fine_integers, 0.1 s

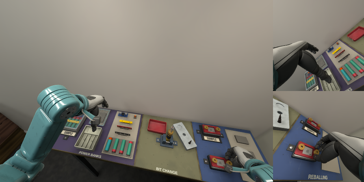R 357 -355 840, 0 -1 -100, 93 -36 0, 18, tips 11 31 124, 24 65 124, 5 63 125. L 386 214 1002, -1 0 -100, -100 0 1, 96, tips 15 12 123, 21 -106 124, 4 -106 125. Base. Camera 135 15 1412, 72 13 -69, 18 -98 0
35676,-35519,84028,25861,17762,-130,1833,1136,3090,12362,2434,6497,12395,547,6349,12474,38640,21416,100205,22148,-22160,-59,9600,1522,1199,12310,2118,-10567,12424,411,-10621,12529,0,0,0

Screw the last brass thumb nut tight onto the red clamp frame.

35594,-35608,84020,22334,22127,-60,1837,1042,3009,12263,2433,6262,12415,549,6365,12472,38649,21397,100207,22154,-22163,-72,9600,1522,1199,12310,2118,-10567,12423,411,-10621,12529,-16,-12,-2
